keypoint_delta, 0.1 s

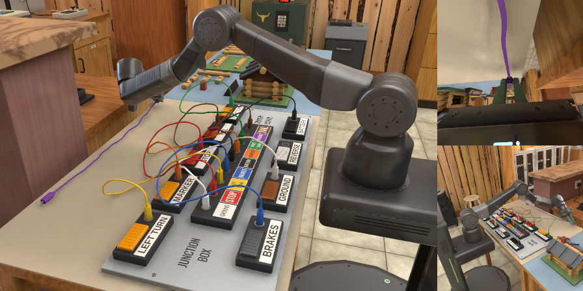R -217 496 1312, 24 65 73, -95 0 31, 13. Base. Camera 532, 0 46 89, 100 0 0

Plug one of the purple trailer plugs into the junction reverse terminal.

R512452491481513493507512485 B500500500
